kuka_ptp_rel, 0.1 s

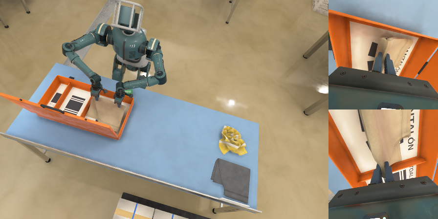R joints 99 27 -106 95 -94 73 -22, 511 -95 148, 20 0 -98, 98 0 20, 10. L joints 100 27 -107 94 88 -73 -22, 512 92 149, 19 -1 -98, 98 0 19, 8. Torso joints 398. Base. Camera 1258 458 1599, -50 -1 -87, -26 96 14

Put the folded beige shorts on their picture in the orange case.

R: PTP_REL {A1 -0.69, A2 0.00, A3 -0.35, A4 0.43, A5 -0.26, A6 -0.25, A7 0.44}
R: GRIP(5.6)
L: PTP_REL {A1 -0.80, A2 0.19, A3 -0.18, A4 0.60, A5 -0.18, A6 0.28, A7 0.53}
L: GRIP(4.9)
